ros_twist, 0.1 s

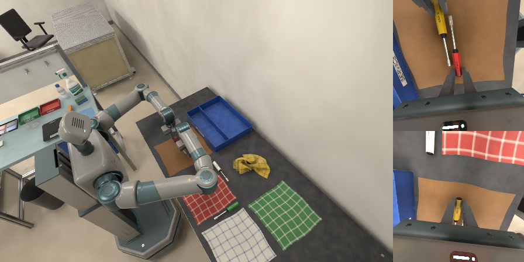R 528 -74 32, 0 0 -100, -100 0 0, 21. L 503 93 34, 0 0 -100, -100 0 0, 21. Base. Camera 322 -797 1150, 23 60 -77, 85 -50 -13

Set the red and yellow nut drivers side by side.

right_twist: {linear: {x: -0.014, y: 0.003, z: -0.037}, angular: {x: 0.00, y: 0.00, z: 0.00}}
right_gripper: {position: 0.000}
left_twist: {linear: {x: 0.005, y: -0.003, z: -0.035}, angular: {x: 0.00, y: 0.00, z: 0.00}}
left_gripper: {position: 0.000}
cmd_vel: {linear: {x: 0.000, y: 0.000}, angular: {z: 0.00}}
